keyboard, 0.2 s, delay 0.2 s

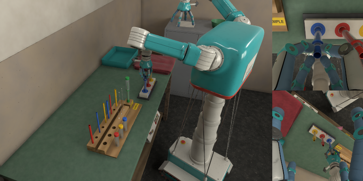R 302 426 1352, 0 100 0, -47 0 -88, 126, tips 0 -73 123, 72 0 123, 0 72 123, -72 0 123. L 59 736 1176, -1 100 -2, -44 1 90, 19, tips 0 16 123, 17 0 123, 0 -16 123, -15 0 122. Base. Camera 903, 0 59 81, 100 1 0

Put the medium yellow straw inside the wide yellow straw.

L> a23 r28 s19
